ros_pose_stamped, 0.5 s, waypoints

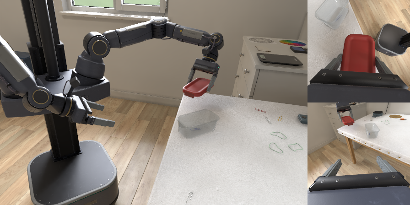R 460 91 850, 4 88 -47, 100 -5 0, 110. L 393 577 838, 19 -51 -84, -94 -34 0, 97. Camera 1131 -119 1273, -75 46 -47, 51 86 3
right_pose: {position: {x: 0.4603, y: 0.0913, z: 0.8499}, orientation: {x: -0.619, y: -0.593, z: -0.374, w: 0.355}}
right_gripper: {position: 0.1098}
left_pose: {position: {x: 0.3926, y: 0.5769, z: 0.8378}, orientation: {x: 0.785, y: -0.552, z: 0.231, w: 0.160}}
left_gripper: {position: 0.0968}

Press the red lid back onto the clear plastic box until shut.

right_pose: {position: {x: 0.4604, y: 0.0914, z: 0.8498}, orientation: {x: -0.619, y: -0.593, z: -0.373, w: 0.355}}
left_pose: {position: {x: 0.5318, y: 0.4549, z: 0.8576}, orientation: {x: 0.716, y: -0.653, z: 0.166, w: 0.185}}
left_gripper: {position: 0.0869}
